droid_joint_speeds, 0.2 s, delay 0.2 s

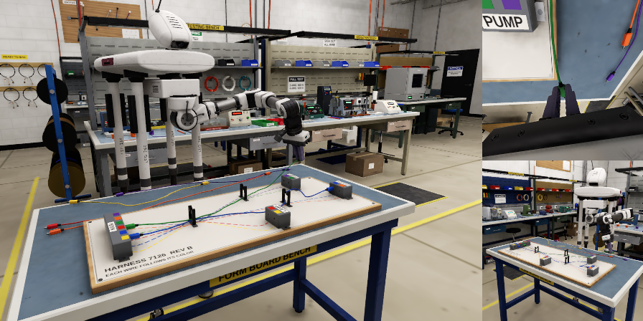R joints -74 103 92 103 96 94 63, 704 268 110, 1 34 -94, -100 1 0, 11. Torso joints 614. Base. Camera 1488 -805 437, -71 66 -25, 68 73 -1

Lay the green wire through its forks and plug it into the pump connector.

[0.15, 0.02, -0.06, 0.09, -0.01, -0.03, 0.13, 1.00, 0.001, 0.000, 0.000, 0.00]
